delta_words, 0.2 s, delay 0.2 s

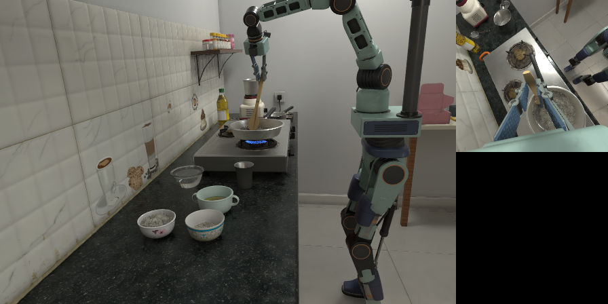R 149 109 1539, 14 89 43, 87 9 -48, 20. Base. Camera 501, -2 29 96, 100 6 0

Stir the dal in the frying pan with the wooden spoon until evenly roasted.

R right 36 down 2 near 33 tipnear 6 cw 5 tipright 7 close 20 B500500500
